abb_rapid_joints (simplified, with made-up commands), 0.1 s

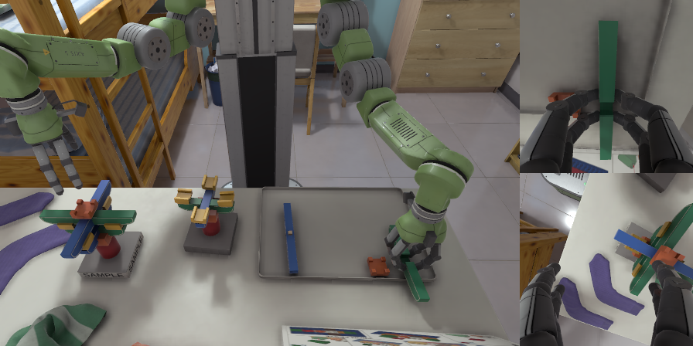R joints 35 -7 86 34 118 150 60, 448 -455 226, 0 0 -100, 92 39 0, 126, tips 18 -74 147, 18 74 147, -18 74 147, -18 -74 147. L joints 12 28 21 42 150 102 42, 630 302 33, 10 -1 -99, 8 100 0, 13, tips 19 14 145, 18 -14 145, -18 -14 145, -18 15 145. Torso joints 727. Base. Camera 1000 -44 688, -73 3 -69, 6 100 -3
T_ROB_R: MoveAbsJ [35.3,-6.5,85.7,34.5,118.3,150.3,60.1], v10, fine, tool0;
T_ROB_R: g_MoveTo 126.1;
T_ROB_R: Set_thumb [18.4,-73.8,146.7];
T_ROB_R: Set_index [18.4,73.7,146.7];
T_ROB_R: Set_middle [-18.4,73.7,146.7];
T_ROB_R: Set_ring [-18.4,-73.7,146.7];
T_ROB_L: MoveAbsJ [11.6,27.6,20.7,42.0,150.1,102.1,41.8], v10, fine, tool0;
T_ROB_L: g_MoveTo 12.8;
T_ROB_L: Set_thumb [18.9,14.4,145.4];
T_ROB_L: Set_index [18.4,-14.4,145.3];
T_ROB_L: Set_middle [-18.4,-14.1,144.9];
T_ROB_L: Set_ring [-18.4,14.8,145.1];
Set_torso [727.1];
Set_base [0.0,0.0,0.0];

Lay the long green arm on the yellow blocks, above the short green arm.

T_ROB_R: MoveAbsJ [35.3,-6.6,85.7,34.5,118.3,150.3,60.1], v10, fine, tool0;
T_ROB_R: Set_index [18.4,73.6,146.7];
T_ROB_R: Set_middle [-18.4,73.6,146.7];
T_ROB_L: MoveAbsJ [11.7,27.1,21.9,42.5,149.3,103.7,41.1], v50, fine, tool0;
T_ROB_L: g_MoveTo 0.0;
T_ROB_L: Set_thumb [18.8,-15.7,127.0];
T_ROB_L: Set_index [18.4,26.3,117.6];
T_ROB_L: Set_middle [-18.4,27.0,117.7];
T_ROB_L: Set_ring [-18.4,-26.2,117.1];
